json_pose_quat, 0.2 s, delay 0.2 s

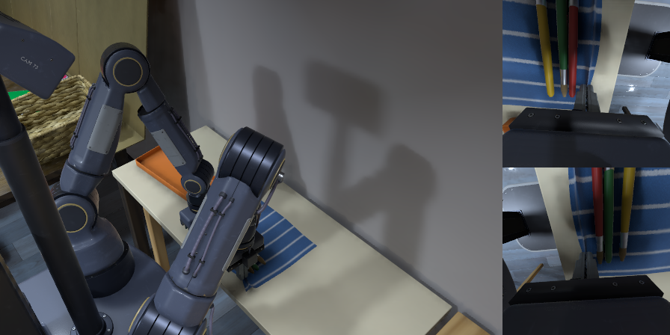R 341 -51 13, 0 0 -100, 100 -1 0, 2. L 341 109 13, 0 0 -100, -100 0 0, 2. Base. Camera -105 -652 1011, 48 59 -65, 77 -64 -2
{"right": {"position": [0.341, -0.051, 0.013], "rotation": [0.000, 0.711, 0.703, 0.001], "gripper": 0.002}, "left": {"position": [0.341, 0.109, 0.013], "rotation": [0.001, -0.706, 0.708, -0.002], "gripper": 0.002}, "base": [0.000, 0.000, 0.000]}

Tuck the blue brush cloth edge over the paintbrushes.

{"right": {"position": [0.346, -0.051, 0.030], "rotation": [0.000, 0.710, 0.704, 0.000], "gripper": 0.004}, "left": {"position": [0.346, 0.110, 0.029], "rotation": [0.000, -0.706, 0.709, -0.001], "gripper": 0.004}}
